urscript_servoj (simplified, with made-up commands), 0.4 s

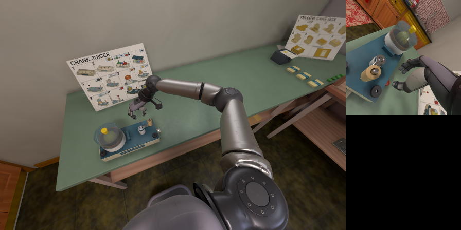R joints 83 38 89 87 -69 -55 -46, 516 -3 112, 1 2 -100, 7 100 2, 31, tips 12 18 104, 20 61 106, 6 61 105, -8 34 55. Torso joints 829. Base. Head -22 55. Camera 119 -28 631, 53 -21 -82, -37 -93 0
servoj([1.4557, 0.6549, 1.5604, 1.5128, -1.2009, -0.9663, -0.8000])
rq_move(157)
set_thumb([0.012, 0.018, 0.104])
set_index([0.020, 0.061, 0.106])
set_middle([0.006, 0.061, 0.105])
set_ring([-0.008, 0.034, 0.055])
set_torso([0.829])
set_base([0.000, 0.000, 0.0000])
set_head([-0.3829, 0.9585])

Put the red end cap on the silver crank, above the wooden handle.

servoj([1.4285, 0.5505, 1.5349, 1.3610, -1.2011, -0.9484, -0.8309])
set_thumb([0.012, 0.017, 0.105])
set_middle([0.006, 0.062, 0.106])
set_ring([-0.008, 0.034, 0.056])
set_head([-0.3812, 0.9570])
